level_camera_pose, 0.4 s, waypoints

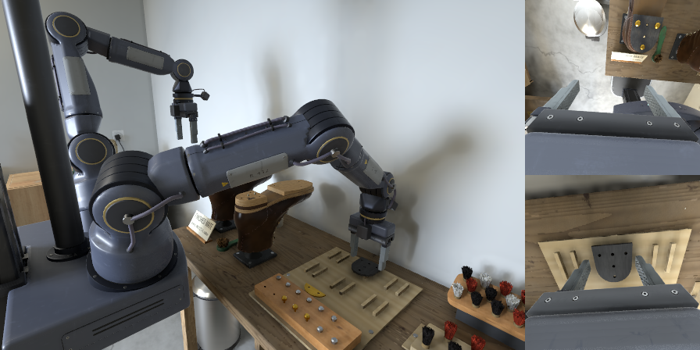R 295 436 689, 0 100 0, 62 0 -78, 76. L -270 133 977, 0 100 0, 63 0 -78, 110. Base. Camera 473, 0 27 96, 100 0 0
R574609422500600500562500422076 L433533494500600500563500422110 B500500500

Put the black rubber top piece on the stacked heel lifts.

R574613422500600500562500422076
